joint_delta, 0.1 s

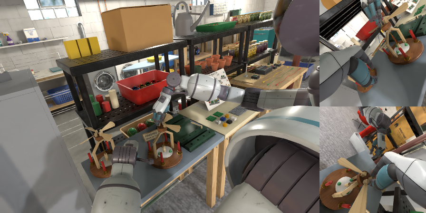R joints 86 22 -56 85 90 -77 -67, 757 69 1015, 24 14 -96, -40 92 3, 0, tips 21 45 153, 24 72 154, 8 56 78. L joints 30 49 -11 123 39 -57 6, 662 291 928, 33 2 -94, -85 45 -28, 16, tips 21 -33 153, 23 -84 155, 9 -54 93. Torso joints 485. Base. Camera 1 453 1546, 79 -42 -46, -52 -85 -11

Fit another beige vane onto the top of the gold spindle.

R493510501522470528564500t502511497i502490496m500500500 L500500500500500500500501t500500500i500500500m500500500 B500500500
